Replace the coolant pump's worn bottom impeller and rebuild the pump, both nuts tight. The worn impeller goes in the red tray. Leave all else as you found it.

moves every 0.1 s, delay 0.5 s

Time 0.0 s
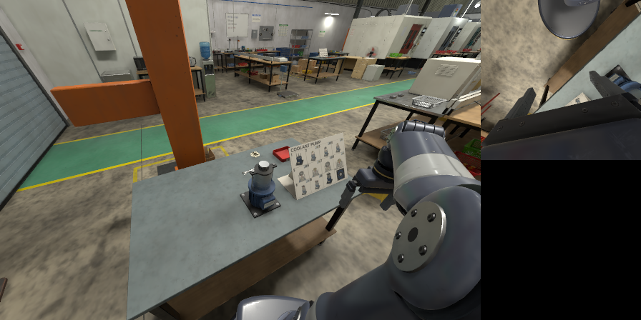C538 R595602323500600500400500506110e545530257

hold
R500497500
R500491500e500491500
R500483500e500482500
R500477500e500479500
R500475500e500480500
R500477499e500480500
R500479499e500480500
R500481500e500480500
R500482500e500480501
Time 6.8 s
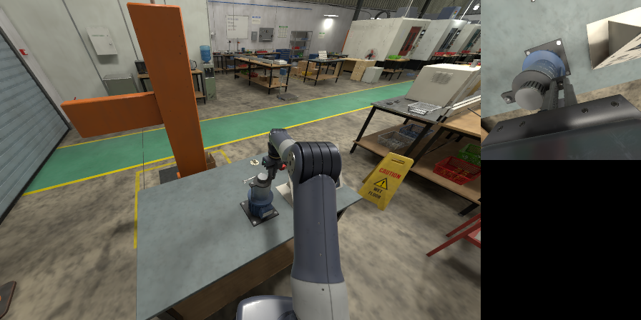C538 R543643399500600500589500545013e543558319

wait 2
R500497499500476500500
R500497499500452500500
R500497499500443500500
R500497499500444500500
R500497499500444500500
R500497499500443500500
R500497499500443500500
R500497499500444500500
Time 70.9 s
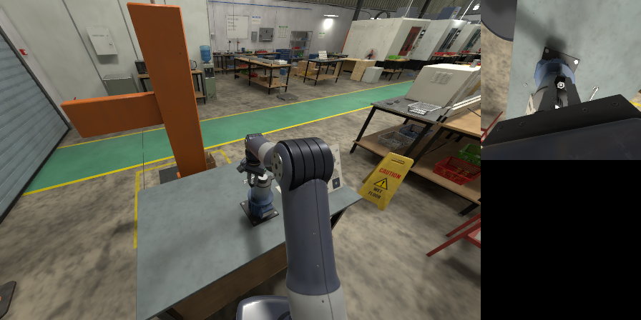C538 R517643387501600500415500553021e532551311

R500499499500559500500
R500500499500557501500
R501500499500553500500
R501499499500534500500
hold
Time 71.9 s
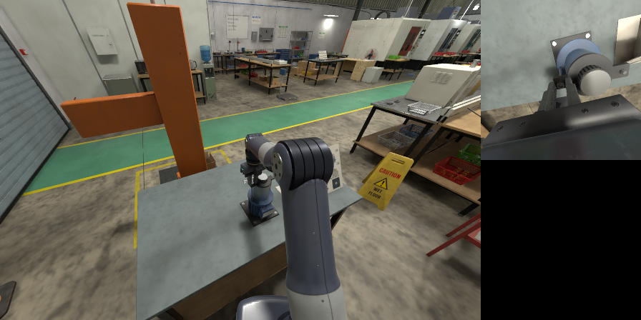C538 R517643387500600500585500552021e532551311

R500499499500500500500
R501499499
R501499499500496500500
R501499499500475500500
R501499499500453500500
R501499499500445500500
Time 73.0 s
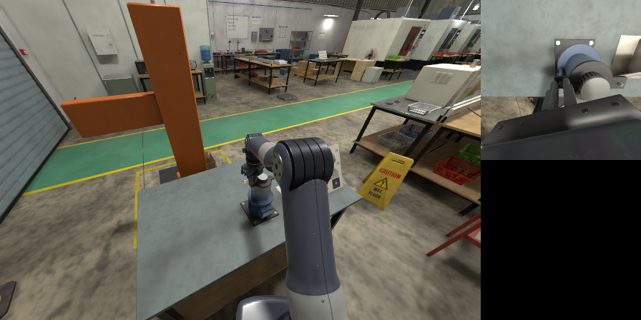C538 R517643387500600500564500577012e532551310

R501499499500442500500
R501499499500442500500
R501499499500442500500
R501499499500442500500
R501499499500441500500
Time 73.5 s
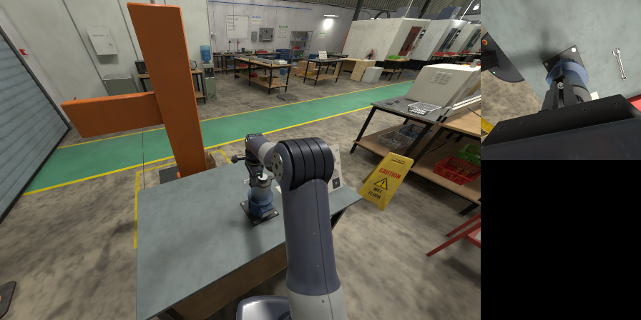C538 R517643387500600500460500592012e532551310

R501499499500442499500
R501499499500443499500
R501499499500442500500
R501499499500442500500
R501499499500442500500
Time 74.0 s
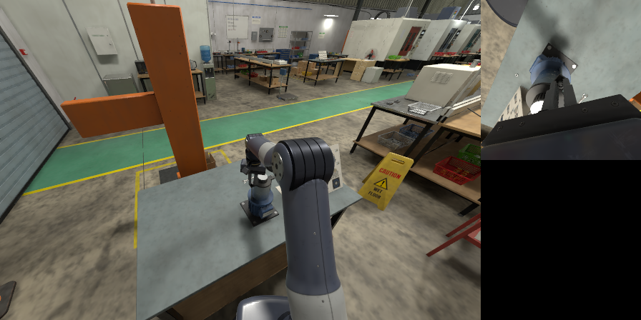C538 R517643387500600500400500505012e532550310

R501499499500441500500
R501499499500442500500
R501499499500442500500
R501499499500441500500
R501499499500443500500
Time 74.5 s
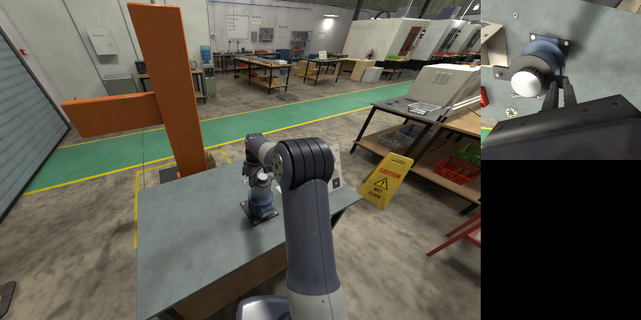C538 R517642387500600500441500419012e532551310

R501499499500442500500
R501499499500442500500
R501499499500446500500
R501499499500465500500
hold
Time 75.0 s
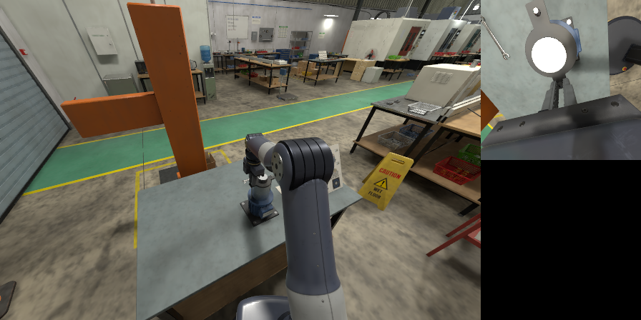C538 R517642387500600500556500417012e532551311

hold
hold
R501499499501500500510
R501499499501500500509
hold
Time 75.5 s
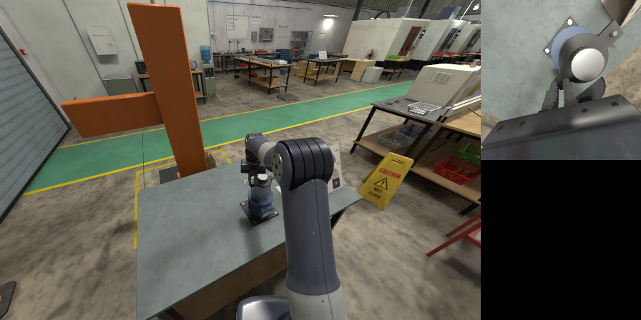C538 R517642387500600500600500497012e532551311

hold
R500499499500513500500
R500499499500536500500
R501499499500552500500
R501499499500556501500
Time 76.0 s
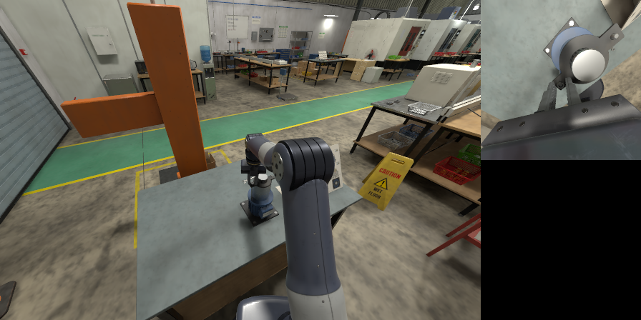C538 R517642387500600500600500498021e532550310

R501499499500558501500
R501499499500556500500
R501500499500558500500
R500500499500557500500
R500499499500557500500
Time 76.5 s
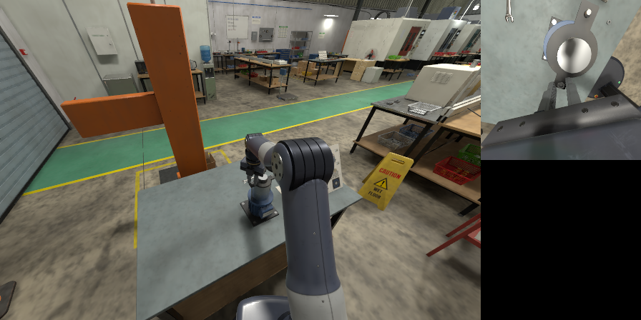C538 R517642387500600500583500444021e532550310

R501499499500556500500
R501499499500557500500
R501499499500556500500
R500499499500557500500
R501499498500557500500
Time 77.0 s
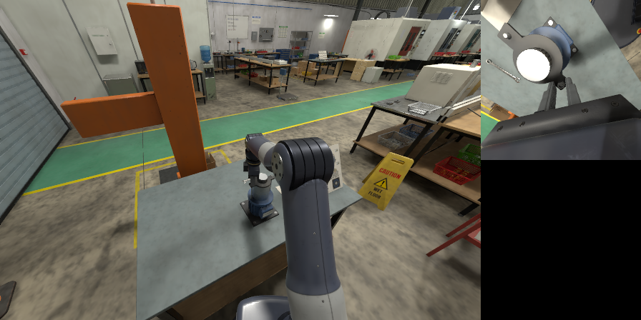C538 R517642387500600500489500401021e532551310

R501499498501558501500
R501499499501557501500
R501499499500558500500
R500500499500557500500
R500500499500556500500
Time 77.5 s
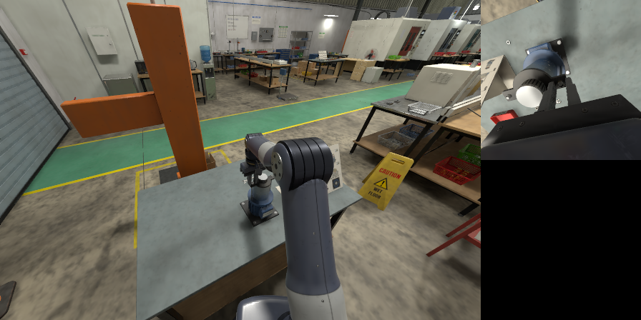C538 R517642387501600500407500464021e532551311

R501499499500556501500
R501499499501557501500
R501499499500558500500
R500499499500557500500
R501499500500557500500
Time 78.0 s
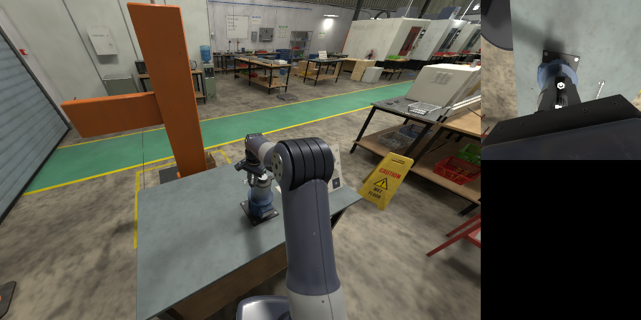C538 R517642386500600500425500566021e532550310

R501499499500545500500
R501499499500521500500
hold
hold
R501499499501499500479
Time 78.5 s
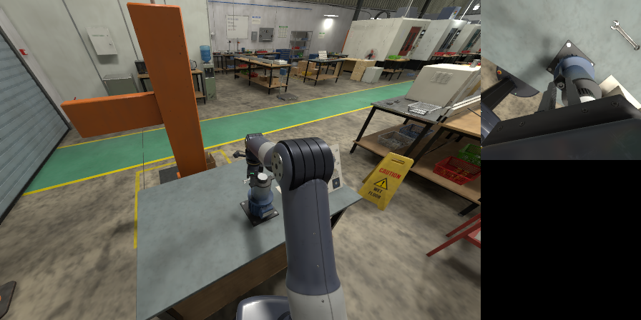C538 R517642387500600500524500597021e532550310

hold
R500499499500500500500
hold
R500500499500496500500
R500499499500476500500
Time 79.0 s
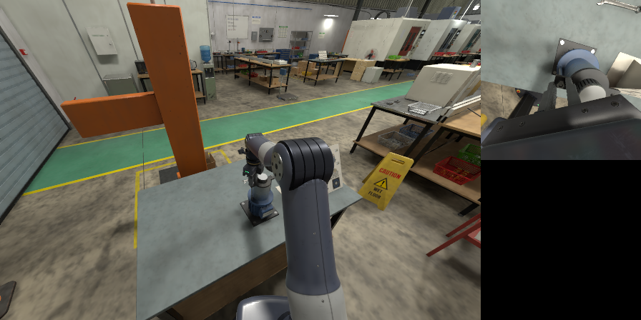C538 R517642387500600500552500586021e532551310

R500499499500454500500
R500499499500445500500
R500499499500444500500
R500499499500443500500
R500499499500443500500
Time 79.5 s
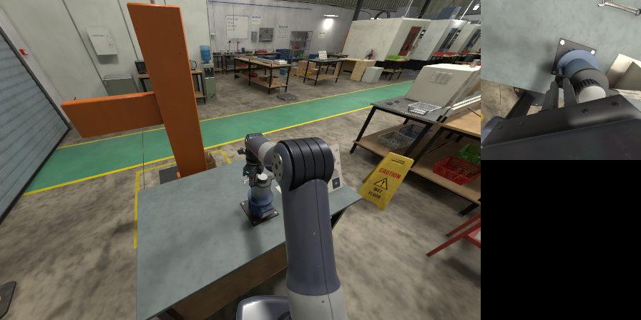C538 R517642387501600500549500587012e532550310

R500499499500443500500
R501499499500442500500
R501499499499442500500
R501499499499444500500
R501499499500444500500
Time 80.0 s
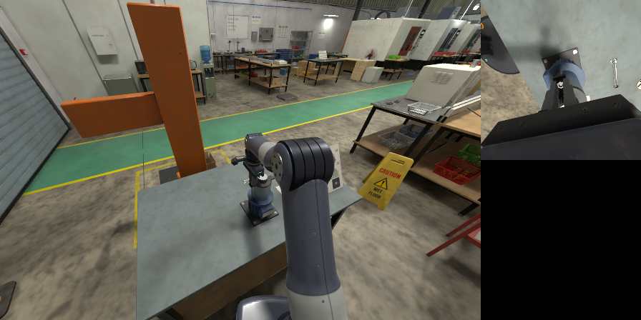C538 R517642387501600500445500584012e532550310

R501499499500442500500
R501499499500443500500
R501499499500442500500
R501499499500443500500
R501499499501443500500
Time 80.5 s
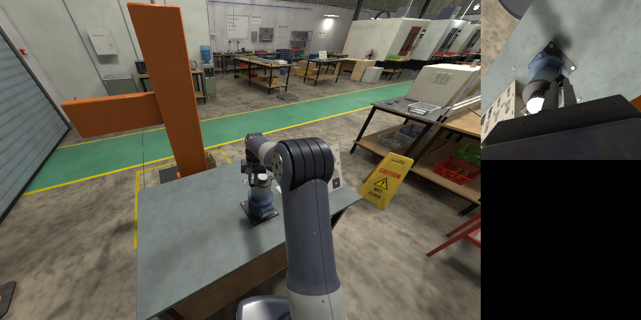C538 R517642387500600500401500490012e532551310

R501499499501443500500
R501499499500443499500
R501499499500443499500
R501499499500443500500
R501499499500443500500
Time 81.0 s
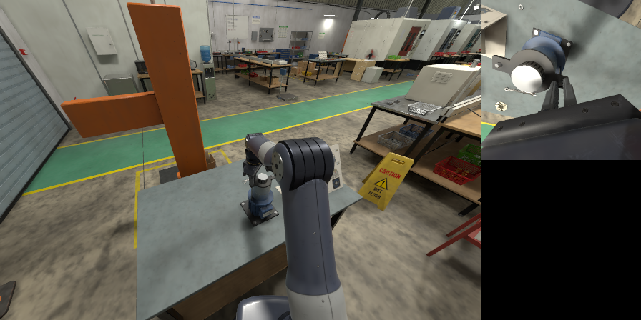C538 R517642387500600500463500407012e532551310

R501499499500444500500
R501499499500443500500
R501499499500446500500
R501499499501468500500
R501499499501488500500
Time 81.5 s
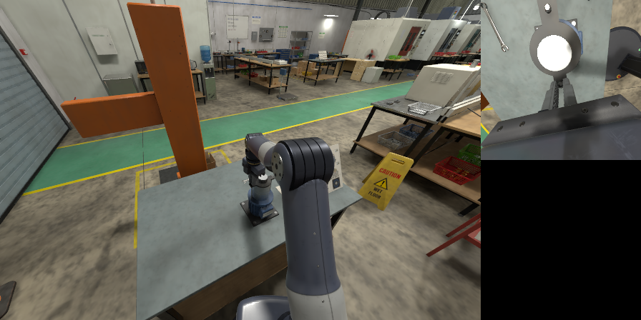C538 R517642387500600500566500425012e532550310

hold
hold
R501499499500500500510
R501499499500500500509
hold
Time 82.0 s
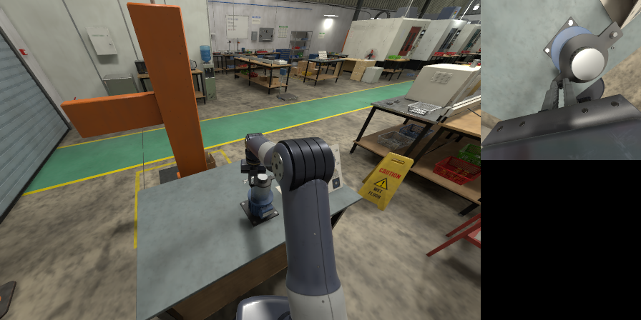C538 R517642387500600500600500498012e532550310

hold
R500500499500504500500
R500500499500525500500
R501499499500546501500
R501499499500556501500
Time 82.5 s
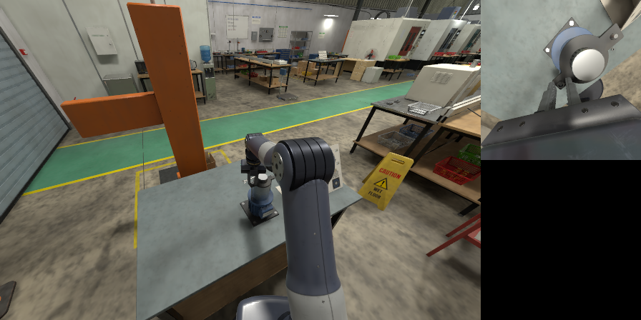C538 R517642387500600500600500499021e532550310

R501499499500557500500
R501499499500557500500
R501499499500557500500
R501499499500558500500
R500499499500558500500
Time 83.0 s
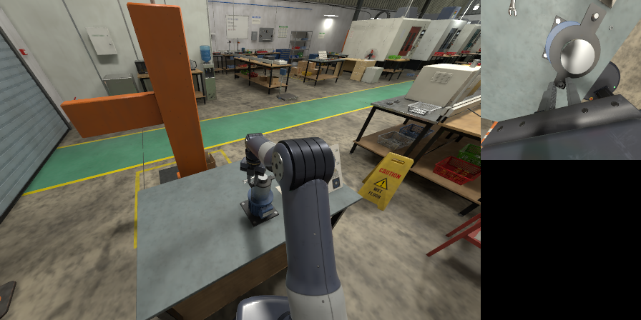C538 R517642387500600500589500454021e532550310

R500499499500557500500
R501500499500557500500
R501500499500557500500
R501499499500558500500
R501499499501557500500
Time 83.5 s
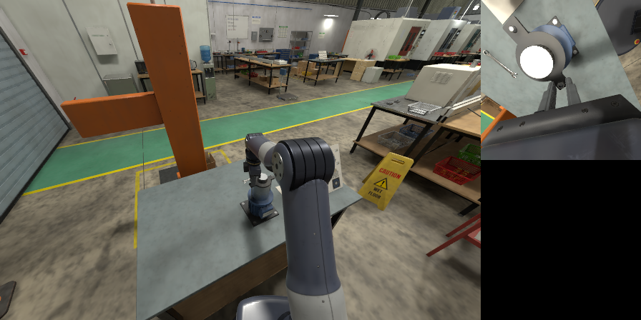C538 R517642387500600500499500400021e532550310

R501499499501557500500
R500499499500556501500
R500499499500557501500
R501499499500557500500
R501499499500557500500
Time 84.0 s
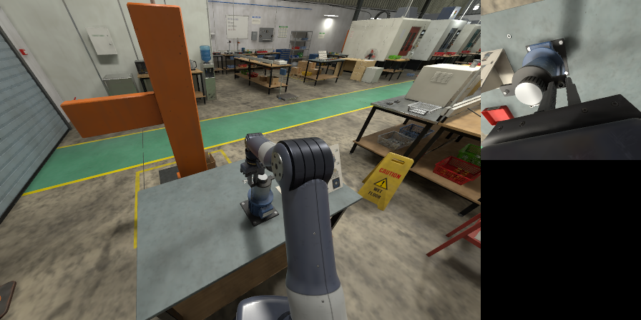C538 R517642387501600500411501455021e532551310

R501499499501557500500
R501499499501556500500
R500499499500557501500
R500500499500558501500
R501500499500557500500
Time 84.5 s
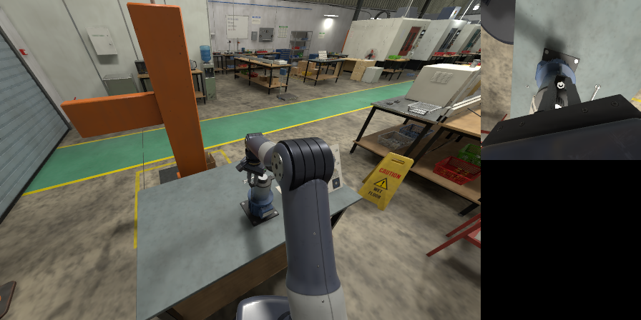C538 R517642387501600500419500558021e532550310

R501499499500554500500
R501499499500533500500
hold
hold
hold
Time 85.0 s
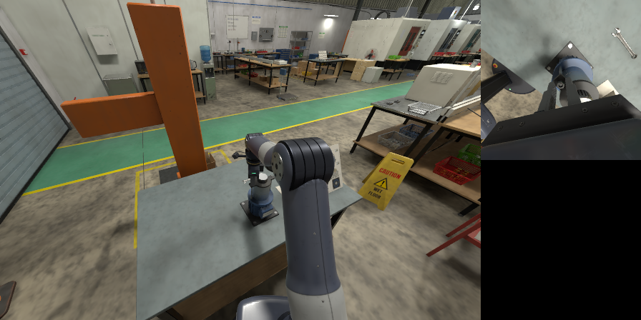C538 R517642387500600500514500599021e532550310

R500499499501500500479
hold
hold
R501499499
hold
hold
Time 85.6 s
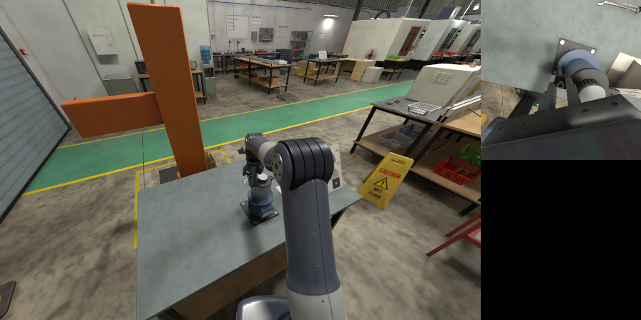C538 R517642387500600500551500586021e532551310

R501499499500488500500
R501499499500466500500
R501499499500451500500
R501499499500447500500
R501499499500447500500
R501499499500446500500
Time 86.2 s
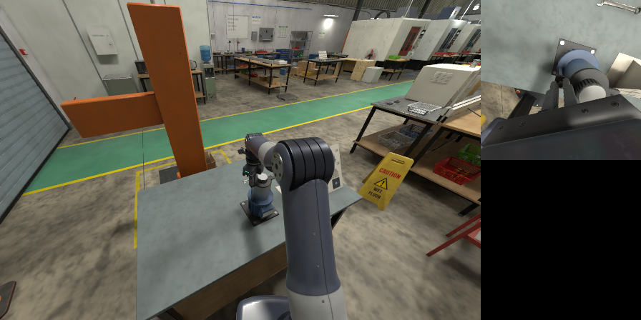C538 R517642387500600500551500586012e532550310

R501499499500446500500
R501499499500446500500
R501499499500447500500
R501499499500446500500
R501499499500446500500
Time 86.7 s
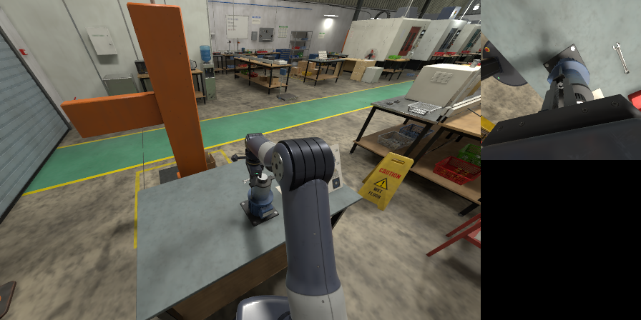C538 R517642387500600500470500595012e532550310

R501499499500447500500
R501499499500446500500
R501499499501446500500
R501499499501447500500
R501499499500447499500
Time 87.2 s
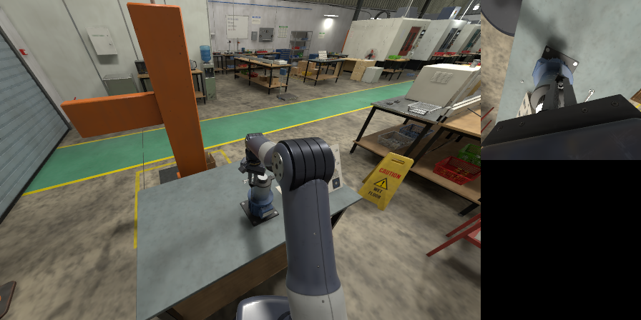C538 R517642387500600500403500523012e532550310

R501499499500446499500
R500499499500446500500
R500499499500447500500
R500499499500446500500
R500498499500447500500
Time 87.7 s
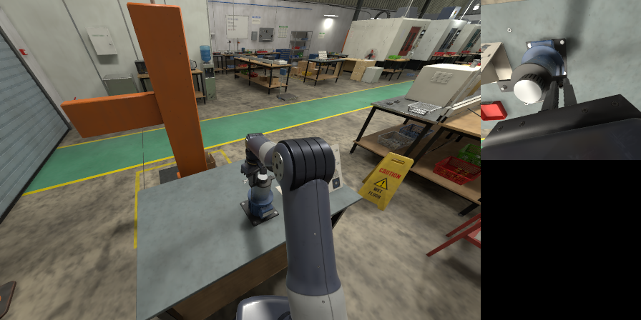C538 R517642387500600500429500429012e532550310

R501496499500446500500
R501496499500459500500
R501497499501481500500
R501498499501495500500
hold
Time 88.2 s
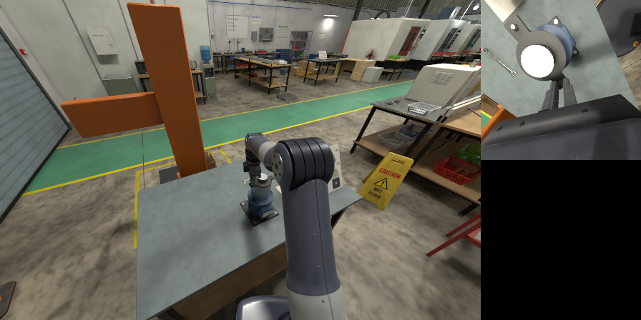C538 R517642387500600500523500403012e532550310

hold
R500484499
R497473497500502500500
R484486487500507500500
R471510476500512500500
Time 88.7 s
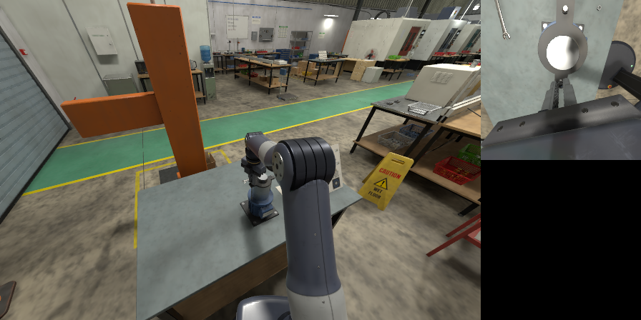C538 R517641387500600501573500432012e532550310

R464524471500515500500
R464530471500515501500
R465533472500515501500
R465533471500515501500
R465533471500515500500
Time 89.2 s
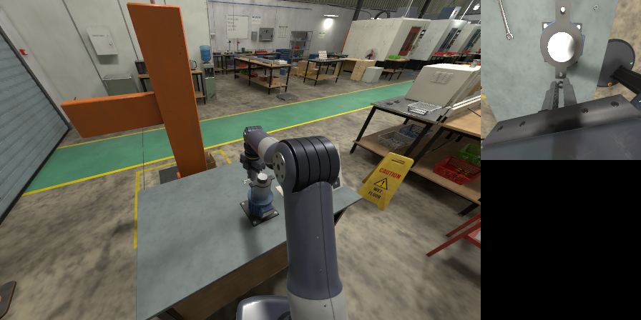C538 R514634384500600500570500429012e531548306

R465532472500515500500
R464532472500515501500
R465533471500515501500
R465533471500514501500
R464533472500515501500
